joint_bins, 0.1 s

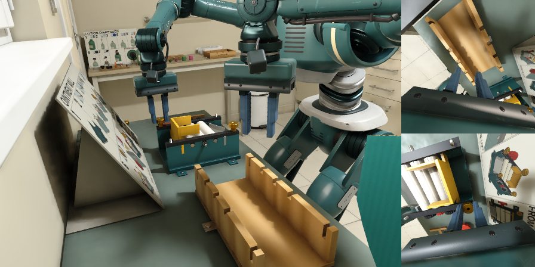R joints 107 11 -117 81 -68 70 151, 494 -26 108, -1 1 -100, 100 1 -1, 23. L joints 129 72 -122 120 -78 89 90, 372 322 180, 0 0 -100, 72 -70 0, 33. Torso joints 301. Base. Camera 614 769 384, -26 -88 -38, -95 31 -6

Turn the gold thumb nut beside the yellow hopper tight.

128 128 128 128 127 127 129 77 128 128 128 128 128 128 128 77 128 128 128 128
